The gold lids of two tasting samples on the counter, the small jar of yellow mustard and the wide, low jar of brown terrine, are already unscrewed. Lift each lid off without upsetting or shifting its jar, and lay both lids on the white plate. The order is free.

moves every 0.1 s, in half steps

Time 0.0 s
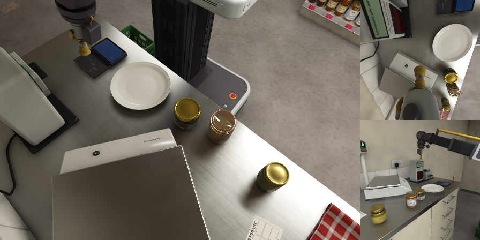C561 R448603352484599496551512585040e469563373

hold
R517504493498500499500
R544508481494500498500
R573514470491500497500
R591520461489500496500
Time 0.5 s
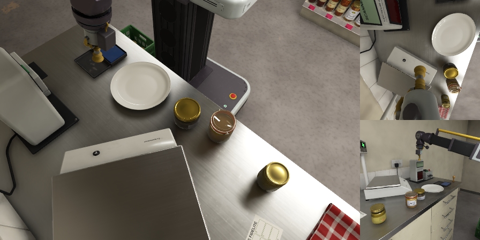C561 R458605347485599492551515585040e475564372

R603524457487500496500
R603526457487500496500
R603526457487500496500
R603526457487500496500
R601526456487500496500
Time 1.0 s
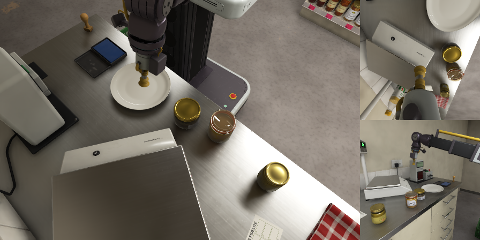C561 R484611336488597481552523582040e497571368

R603528459487498496500
R601530458487498494500
R601530458487498494500
R601528458487500494500
R603530459487500494500
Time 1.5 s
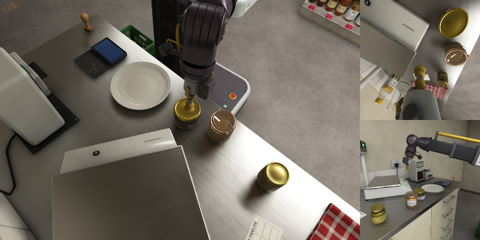C561 R510619325493595470552529580040e518578364

R601530458489498494500
R601530456489498496500
R601528456489498496500
R603530459487498496500
R601528458489498494500
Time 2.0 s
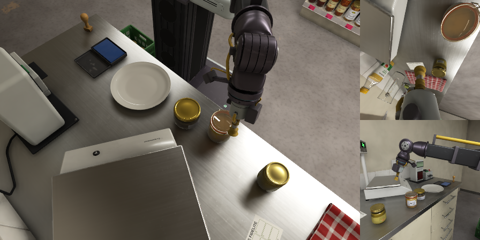C561 R536626314497592460552535577040e538586358

R603528459494498494500
R601528456497498495500
R601526456499498496500
R591520463499498496500
R576512469497498497500
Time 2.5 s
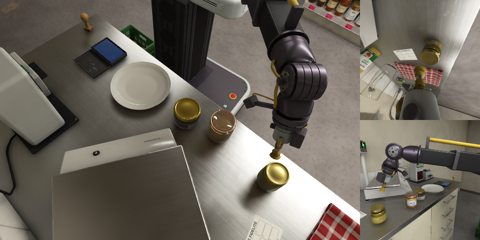C561 R561633304501591459553535578040e558592349

R549506479
R524502491
hold
hold
hold
R499518496517498499500
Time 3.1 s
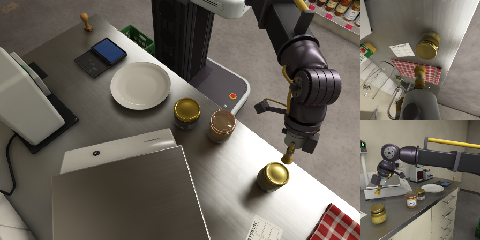C561 R565633302501591458553535577040e563593347

R500538494534498501500
R501552490542500501500
R503554492542500501500
R502548494542500501500
R501540496539500503460
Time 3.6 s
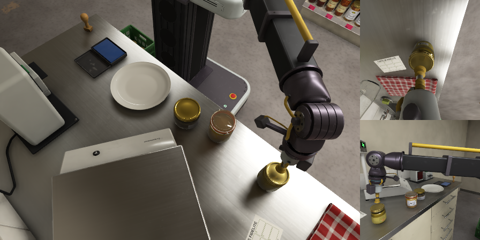C561 R565644300501599489552509585040e564599331

R501532498525500502500
R502524501510500501500
R501514503
R500506500
hold
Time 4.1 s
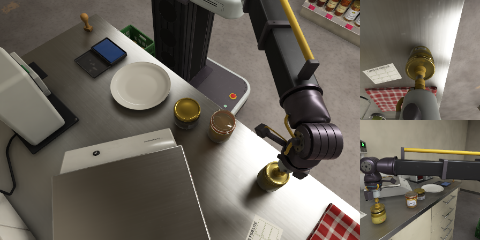C561 R566649300500600500552500586000e565603325

hold
hold
hold
R498482499498500499500
R492462504492500499500
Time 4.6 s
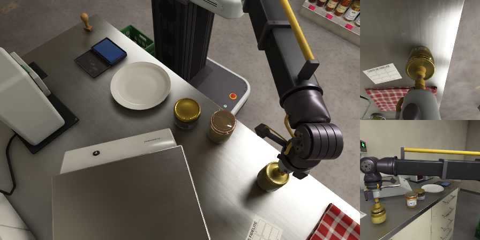C561 R566649300500600500552500586000e564602325

R475448519481500500500
R452448535470500501500
R433458549464500501500
R422468556461500502500
R416478560465500505500
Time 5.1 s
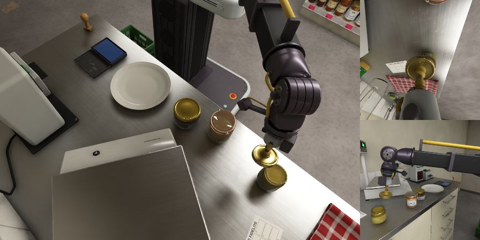C561 R555638308500598479552518584000e553594346

R411484563468500506500
R409488564472502508500
R409492564478502508500
R411496565487502508500
R409498564493502508500
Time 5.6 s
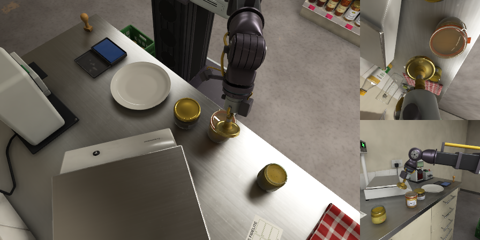C561 R530635326494589455550541576000e537595372

R409502564499502510500
R409504564501502509500
R411506565504502508500
R409508564504502508500
R409512564503504509500
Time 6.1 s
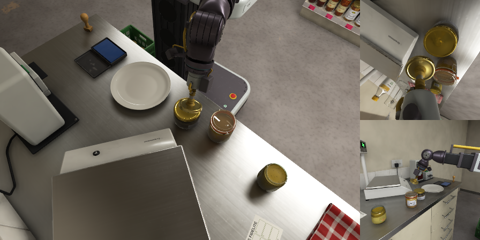C561 R509635341488589455549544575000e520596387

R409514564503504509500
R411516565506502508500
R411518563506502508500
R411524565506502508500
R411528563506502506500
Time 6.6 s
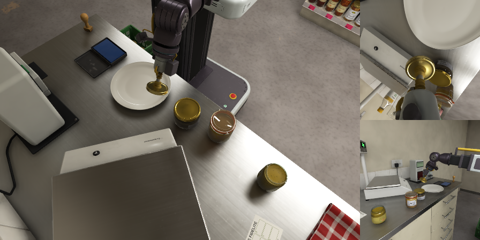C561 R484640358480589459547545576000e505600400

R414534562509502505500
R420538557509504505500
R433540547507502504500
R451540534505502504500
R473524518
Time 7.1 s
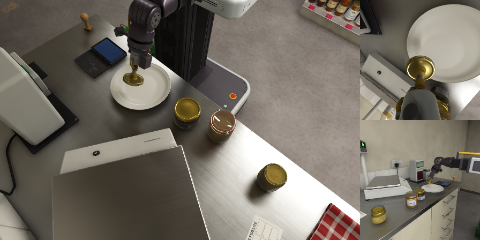C561 R467649371476590465547543578000e491607409

R491510508
hold
hold
hold
R499516496513500492500
R496534492527500482500
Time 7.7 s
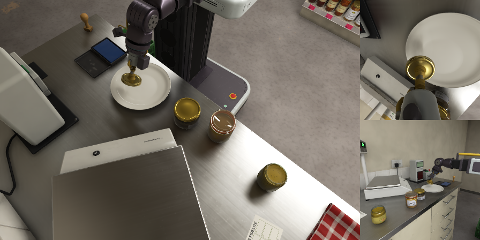C561 R465652372477592468547539579000e490609408

R494544487534500475500
R495546490534500475500
R496542492534500475500
R497536495533500477500
R497530497522500484500
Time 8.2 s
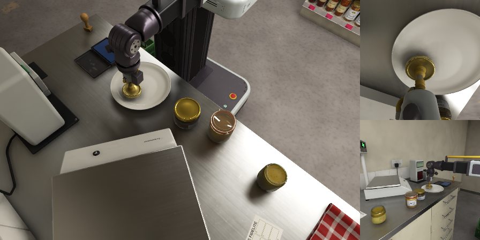C561 R463662370495600494552508585000e479614392

R500524500508500494530
hold
R500504500
hold
hold
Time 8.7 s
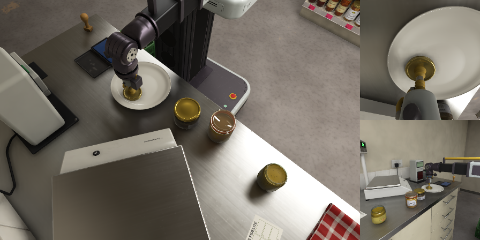C561 R463666370500600500552500585040e478617390

hold
R502482501
R505464497497500503500
R522448491487500508500
R542442482478500514500
R561440474471500516500
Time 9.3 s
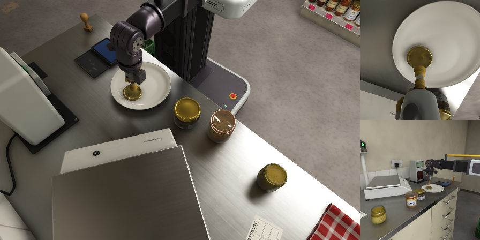C561 R467656368495600492552509585040e484609393

R572444467470500515500
R580450464470498513500
R585454461471498511500
R587458460474500508500
R587462462478500503500
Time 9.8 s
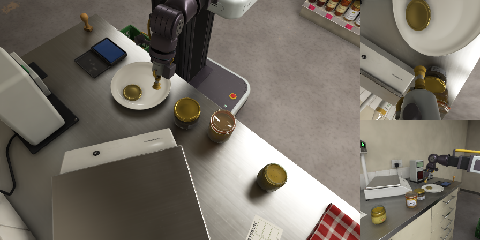C561 R488644359484593468549536580040e506601397

R585466461484498499500
R582470462489498496500
R573478465496498494500
R557486475497498495500
R532492486
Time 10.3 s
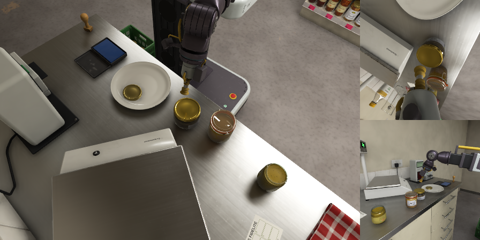C561 R507637350486591460549541577040e521597393

hold
hold
R500500500
hold
R501510498508500496500
R499530496523500493500
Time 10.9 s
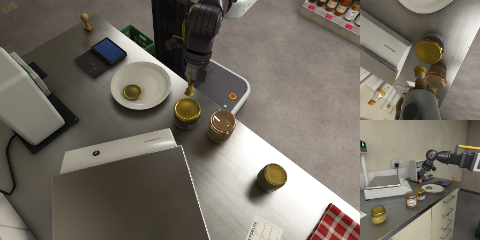C561 R508637350488591461549540578040e522597392

R498546493535500489500
R499552491540500488500
R500552494540500488500
R502544494540500488500
R501536498531500489460
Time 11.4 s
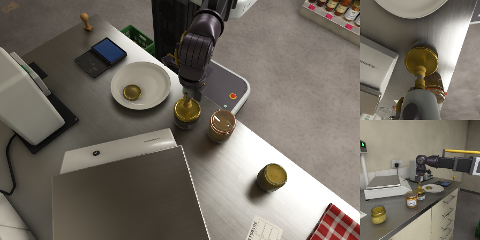C561 R508649348497600493552508585040e517603375

R501528498
R500520500505500497500
hold
hold
hold
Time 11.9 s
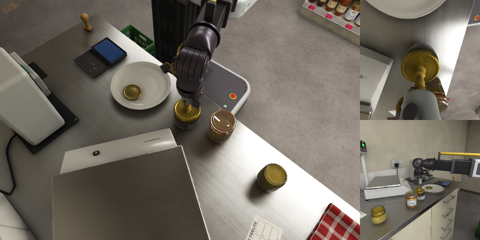C561 R508654348500600500552500586000e516607372

hold
hold
R497480501497500501500
R493460508493500502500
R478452528483500507500
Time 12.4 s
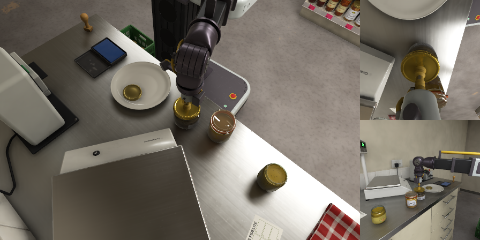C561 R508650348499600498552502586000e515603373

R459458552473500512500
R445472570468500514500
R437484580467500516500
R431496585469502517500
R431506586477502518500
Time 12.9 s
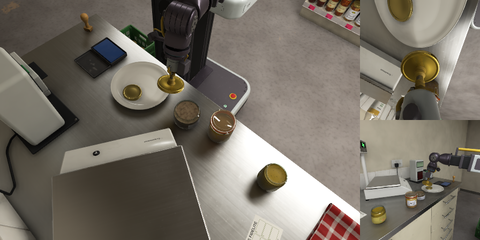C561 R496643363489596475550527582000e510600401

R431514585492502512500
R435522580507500504500
R445528568513500498500
R459530552513502498500
R478520528509502499500
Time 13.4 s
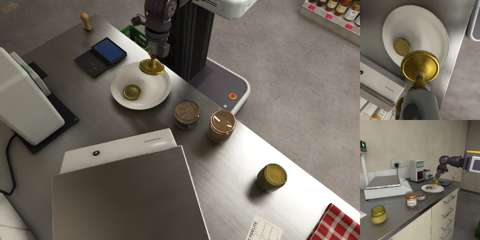C561 R480648383484595473549531581000e501605417

hold
hold
R500500500
hold
R499510497505500497500
R497526495513500492500
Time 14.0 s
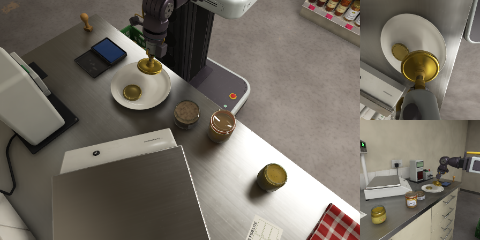C561 R478651385484596477550528582000e500606417

R495540490522500486500
R493548489522500484500
R495546490522500484500
R496540494522500484500
R497532497519500487500
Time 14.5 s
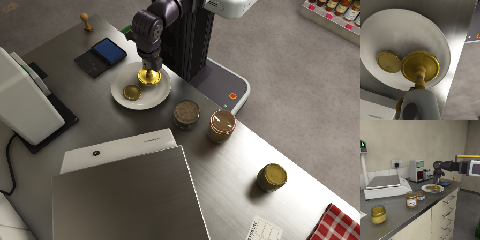C561 R477661383495600493552508585000e492613406

R499526497
R500520500503500497530
R500508500500500500500
hold
hold
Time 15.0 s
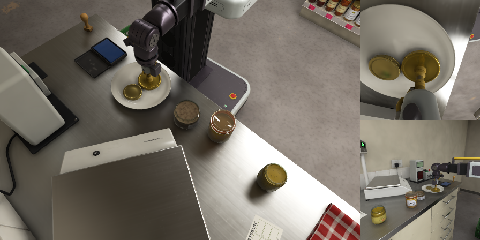C561 R477665383500600500552500585040e491616403

hold
hold
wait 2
R502482501497500501500
R501462503497500503500
R506440508492500506500
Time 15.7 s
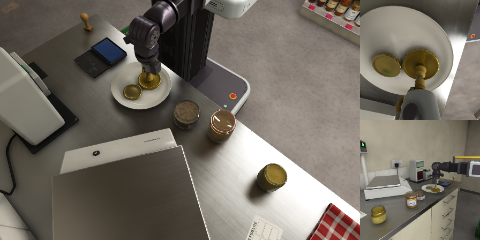C561 R477662383499600499552502585040e491613404

R510430514489500507500
R514424522487500508500
R516430527487500508500
R518444527489500507500
R517458525492500506500
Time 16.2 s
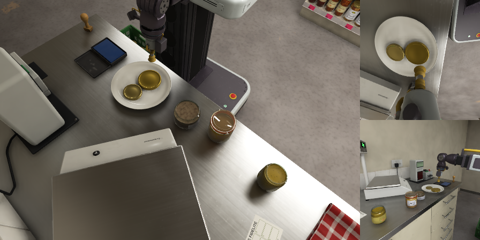C561 R480644388492599488551514585040e498600414

R510478514
hold
hold
hold
hold
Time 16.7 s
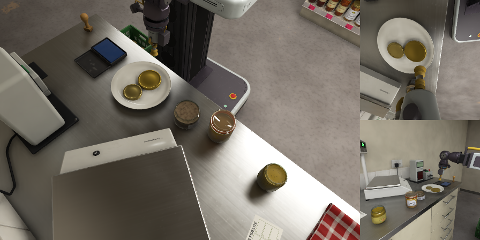C561 R482642390491599487551516584040e500598417

hold
hold
hold
hold
hold
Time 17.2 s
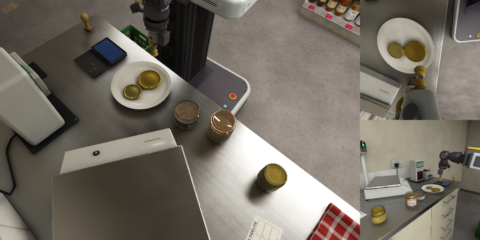C561 R481642390491599487551516584040e500598417

done
